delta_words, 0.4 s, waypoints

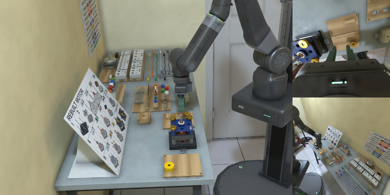R 92 735 1259, 0 100 0, 18 0 98, 32. Base. Camera 826, -4 47 88, 100 9 0

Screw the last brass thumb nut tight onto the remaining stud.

R right 15 down 22 away 30 ccw 33 B501500500
